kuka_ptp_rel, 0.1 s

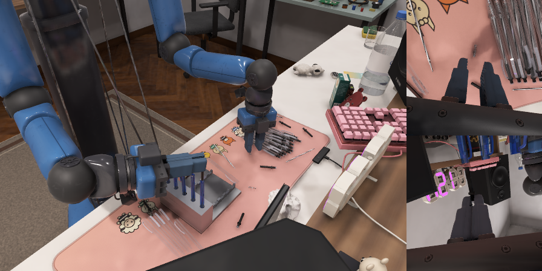R joints 12 -3 103 79 -74 -78, 522 -97 964, 50 86 -14, -87 50 0, 4. L joints -4 6 96 1 -100 -30, 483 186 794, 4 -3 -100, 56 83 0, 22. Torso joints 674. Base. Camera 792 -404 1375, -50 58 -64, 76 65 1

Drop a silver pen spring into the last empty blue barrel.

R: PTP_REL {A1 0.22, A2 0.51, A3 -0.80, A4 0.25, A5 -0.68, A6 -0.43}
R: GRIP(0.5)
L: PTP_REL {A1 -0.03, A2 -0.03, A3 -1.44, A4 -0.04, A5 1.46, A6 0.49}
